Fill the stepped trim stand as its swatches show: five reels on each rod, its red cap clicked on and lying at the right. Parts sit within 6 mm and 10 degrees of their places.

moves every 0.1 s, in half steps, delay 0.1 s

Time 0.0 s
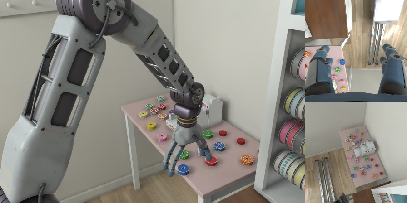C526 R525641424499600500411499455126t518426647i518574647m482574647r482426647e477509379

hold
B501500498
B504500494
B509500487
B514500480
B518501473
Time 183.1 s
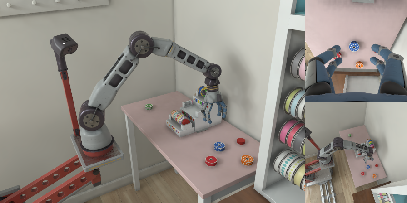C526 R576678548507599487586501551075t518454647i518546647m482546647r482453647e490572544

R506602470500498498500
R503594482
R502572492
R500546496
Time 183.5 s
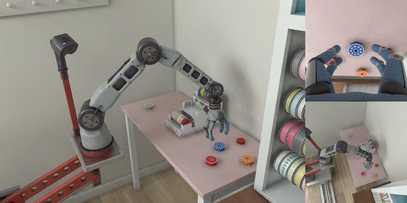C526 R577696542507599487585501552075t518454647i518546647m482546647r482453647e496578543

R500522500500498500500
hold
hold
hold
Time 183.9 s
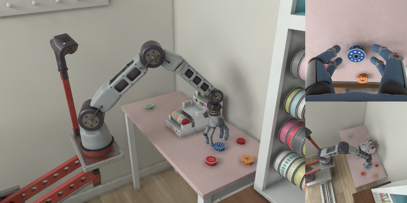C526 R577703541507599487585501553075t518454647i518546647m482546647r482453647e499581543

hold
R500516500t500501500i500498500m500498500r500501500
R500532500t500505500i500495500m500495500r500505500
R500534500t500508500i500491500m500492500r500508500
R500522500t500511500i500489500m500489500r500511500
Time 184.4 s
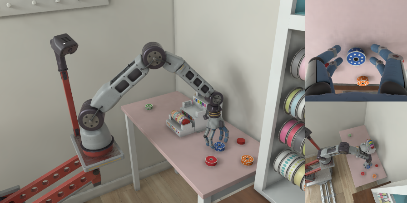C526 R577707542507599487585501553070t518457647i518543647m482544647r482456647e500582543

Rt500511500i500488500m500488500r500512500
Rt500511500i500488500m500488500r500512500
R500500500t500511500i500488500m500492500r500508500
R500496500t500512500i500488500m500501500r500499500
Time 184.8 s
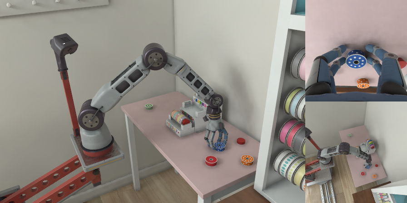C526 R577709542507599487585501553043t518470647i518530647m482534647r482465647e502584543

R500480500t500501499i500497499m500495499r500505499
R498456502t500503498i500492497m500486497r500514497
R499424510t500508495i500485493m500475493r500525493
R495402520t500514495i500480492m500470491r500530491
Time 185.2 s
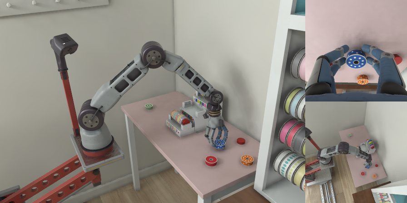C526 R577703542507599487585501553027t518477645i518520645m482534647r482466647e500581543

R490394537500498500500i500485494m500471491
R487400553t500505498i500493497
R484414571t500501500i500499500
R480426583500498500500
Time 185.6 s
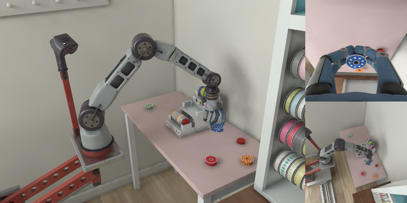C526 R574679553508599487585500553000t518489641i518504639m482532646r482467646e488570547

R477436591
R477438595500498500500
R477444599500498502500
R477448601500498502500
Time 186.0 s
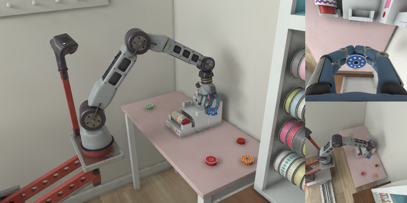C526 R570668570508599487584500555000t518489641i518504639m482532646r482467646e482567553

R480452603500498500500
R480454603500496500500
R480458603
R480462605
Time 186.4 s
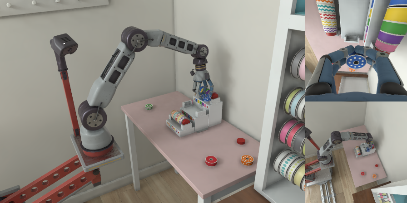C526 R565656594508599487583501556000t518489641i518504639m482532646r482467646e478567563

R480466607500498500500
R482468609
R484474611502498500500
R486482613502498500500
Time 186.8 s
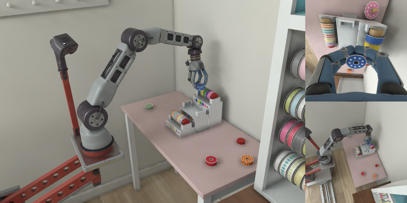C526 R561650614508599487582501557000t518489641i518504639m482532646r482467646e478569571

R490494609500496500500
R494510602
R497536584
R498564566
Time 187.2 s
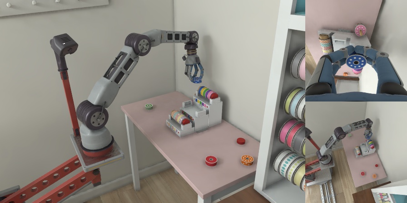C526 R559652638508599487581501559000t518489641i518504639m482532646r482467646e481581586

R500586540502498500500
R499592522
R500572508
R500548504
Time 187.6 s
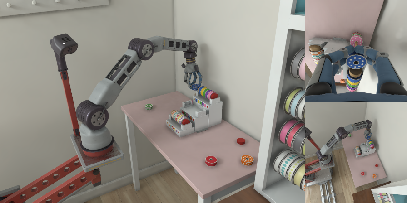C526 R559668644508599487580501559000t518489641i518504639m482532646r482467646e484586591

R500522500
hold
hold
hold
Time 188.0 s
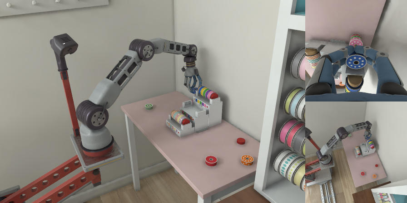C526 R559672644509599487580501560000t518489641i518504639m482532646r482467646e484588591

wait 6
R498504502
R498508502
R498510502
R498508500
R498506500
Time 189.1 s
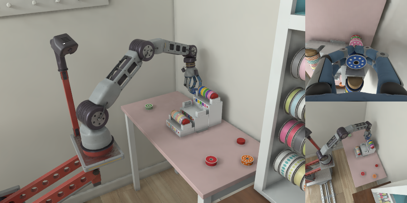C526 R559673645508599487580501560000t518489641i518504639m482532646r482467646e484588592

R500506500
R500508502
R500508502
R500504500
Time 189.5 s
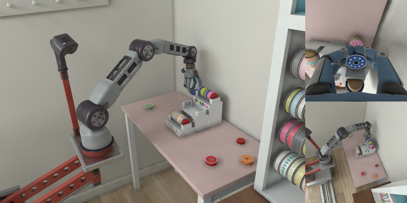C526 R559675645508599487580501560000t518489641i518504639m482532646r482467646e484588592

hold
hold
R500500500
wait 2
R500504500
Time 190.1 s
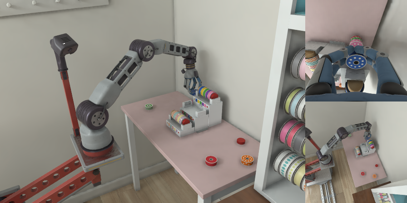C526 R559675645509599487580501560000t518489641i518504639m482532646r482467646e485588592

R500510500
R500520500
R500532500
R500542500
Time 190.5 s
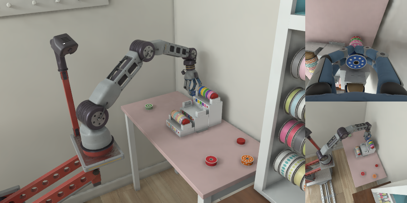C526 R559679645509599487580501560000t518489641i518504639m482532646r482467646e485590592

R500546500
R500540500
R500528500
R500514500
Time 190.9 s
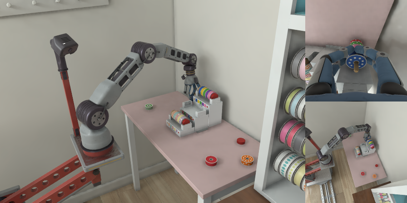C526 R559687645508599487580501560000t518489641i518504639m482532646r482467646e486592593

hold
hold
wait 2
R500502500t500499500i500501500m500472492r500528492
R500504500t500492503i500510504m500481496r500519496
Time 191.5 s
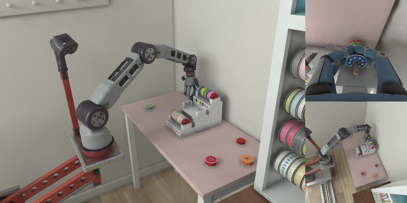C526 R559688645509599487580501560000t518489641i518504639m482532646r482467646e487592594

Rt500477505i500528507m500499499r500501499
Rt500468505i500538507m500512500r500489500
Rt500474502i500533504m500514500r500487500
Rm500514500r500486500
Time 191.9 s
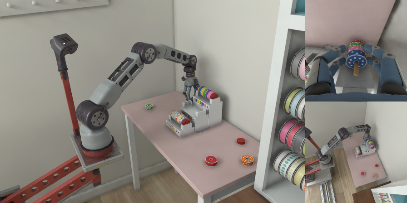C526 R559688645509599487580501560053t518463647i518533647m482538647r482462647e487593594

Rm500506500r500494500
R500496500
R500480500m500499500r500501500
R500458500
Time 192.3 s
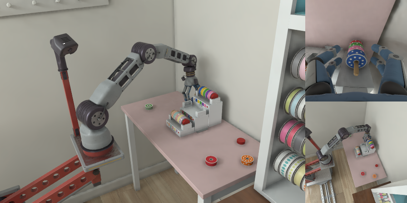C526 R559688645508599487580501560075t518454646i518546647m482547647r482453647e487592594

R502428496
R505406490
R513400475500500502500
R522408459
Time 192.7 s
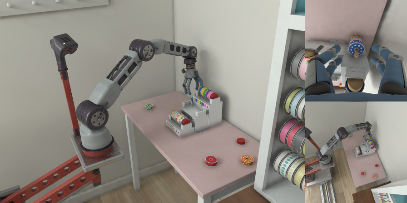C526 R560669642508599488580501560075t518454646i518546647m482546647r482453647e484586590

R531424436502502502500
R538440422
R543458410502502502500
R545470405
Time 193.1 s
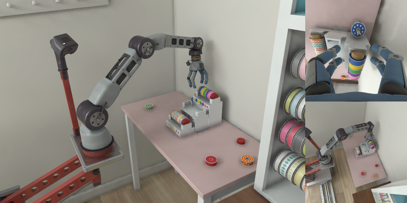C526 R567656627507599489581501559076t518454646i518546647m482546647r482453647e486581580

R545478401502502502500
R543484400
R541492398502502502500
R539496398502502502500
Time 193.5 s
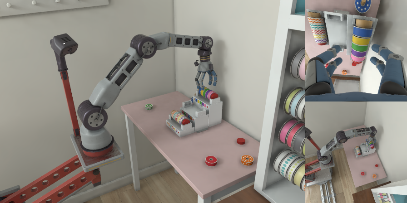C526 R575653609506599491581501558076t518454646i518546647m482546647r482453647e488578572

R541502398502502502500
R539504398
R536510396502502502500
R534512396502502502500
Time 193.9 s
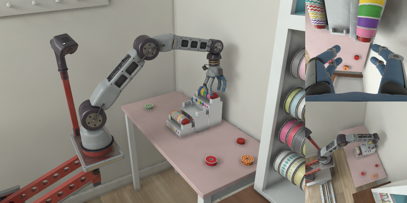C526 R583653587504600492582501557076t518454646i518546647m482546647r482453647e492577562

R534520396502502502500
R535522398502502502500
R533524398502502502500
R531528398
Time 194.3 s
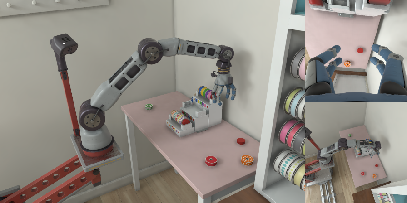C526 R591658563502600495583501556076t518454646i518546647m482546647r482453647e498580549

R529532398502502502500
R529536398
R529538400502502502500
R529540402
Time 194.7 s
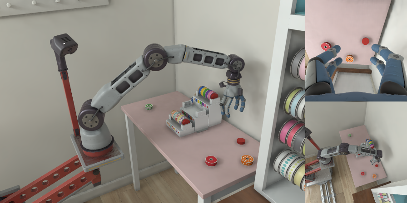C526 R597665542501600497584501555076t518454646i518546647m482546647r482453647e503586539

R527546402502502502500
R525548405
R525556409502502500500
R523564415502502500500
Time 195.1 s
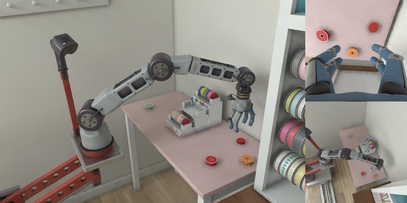C526 R602674524500600498584501554076t518454646i518546647m482546647r482453647e508593531

R520576427
R515586441502500502500
R510592459
R507590474502502500500
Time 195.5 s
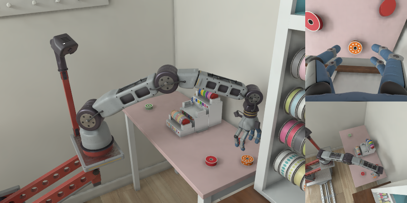C526 R606690510499600500584501554076t518454646i518546647m482546647r482453647e514604523

R503566488
R502544496
R500520500
hold
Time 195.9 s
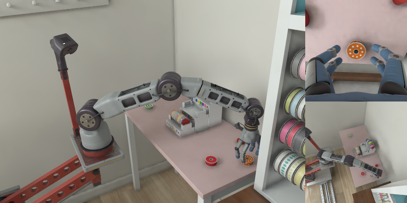C526 R606703507499600501585501553076t518454646i518546647m482546647r482453647e518612520

hold
hold
R502514502t500502500i500499500m500498500r500502500
R502530500t500505500i500495500m500495500r500505500
R500532500t500509500i500492500m500492500r500508500
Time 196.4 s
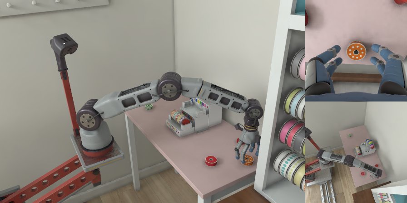C526 R607705508499600501585500553075t518455646i518546647m482546647r482454647e518614520

R498522500t500511500i500489500m500489500r500511500
Rt500511500i500488500m500488500r500512500
Rt500511500i500488500m500488500r500512500
Rt500506500i500489500m500489500r500511500
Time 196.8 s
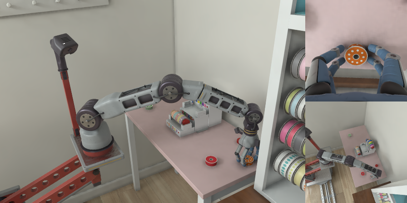C526 R606709508499600501585501553050t518468646i518534647m482534647r482466647e519615520

R502496500t500504499i500494499m500494499r500506499
R500480500t500507498i500490497m500487497r500512497
R500458502t500513496i500483494m500480494r500519494
R497424512r500519494
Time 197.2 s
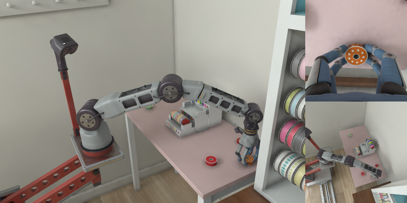C526 R607706508499600501585500553040t519472646i518528646m482530647r482470646e518613520

R491406525
R484398543i500485496r500517495
R479410559500502500500
R474422576
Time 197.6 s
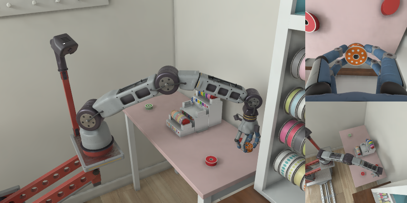C526 R604687514499600501585500553038t519473646i518526646m482529646r482472646e512600525

R471434586500502502500
R467444594
R467450596
R465452596500502500500
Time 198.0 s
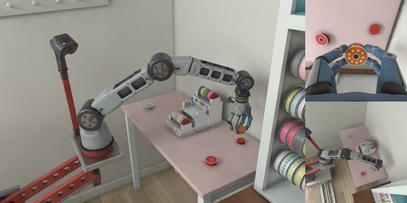C526 R599675530499600500586501552038t519473646i518526646m482529646r482472646e507591532

R465456598
R465456600500502500500
R465460600
R465460600500502502500
